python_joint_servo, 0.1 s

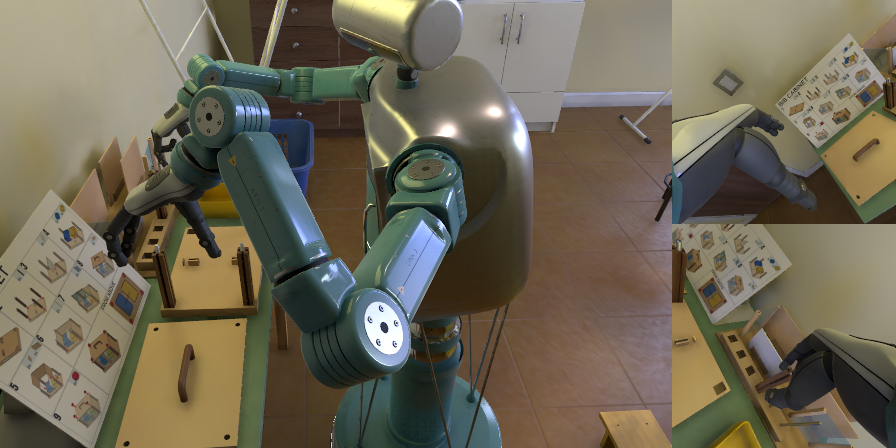R joints 68 50 -45 97 63 -74 12, 594 -273 945, 0 0 -100, 92 39 0, 21, tips 15 21 125, 15 72 126, 7 43 74. L joints 86 68 -31 119 80 -107 41, 449 347 1139, 0 0 -100, -100 0 0, 96, tips 15 12 123, 21 -106 124, 4 -106 125. Torso joints 249. Base. Camera 246 951 1597, -2 -82 -57, -100 3 -1
right.servo_j([1.186, 0.868, -0.787, 1.686, 1.098, -1.292, 0.211])
right.gripper.move(0.021)
right.move_thumb(0.015, 0.021, 0.125)
right.move_index(0.015, 0.072, 0.126)
right.move_middle(0.007, 0.043, 0.074)
left.servo_j([1.507, 1.186, -0.545, 2.080, 1.390, -1.862, 0.707])
left.gripper.move(0.096)
left.move_thumb(0.015, 0.012, 0.123)
left.move_index(0.021, -0.106, 0.124)
left.move_middle(0.004, -0.106, 0.125)
torso.move(0.249)
base.move(0.000, 0.000, 0.000)

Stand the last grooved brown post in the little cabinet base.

right.servo_j([1.222, 0.805, -0.806, 1.613, 0.973, -1.315, 0.352])
